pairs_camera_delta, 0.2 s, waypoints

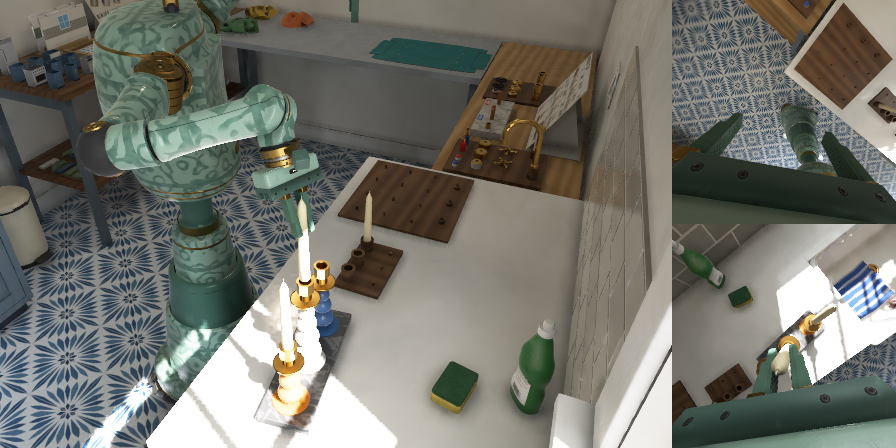R -59 6 974, 25 92 31, -73 39 -56, 16. L 53 -633 1651, 1 81 58, 2 58 -81, 110. Base. Camera 945, 1 -81 -59

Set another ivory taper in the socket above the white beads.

R: position x=-1 y=+7 z=+5 rotation rx=-0.2 ry=-0.2 rz=+0.0 grip=-4 | L: position x=+0 y=-1 z=+0 rotation rx=+0.2 ry=-0.4 rz=+0.5 | base forward=+0 left=-1 turn_left=+0.0
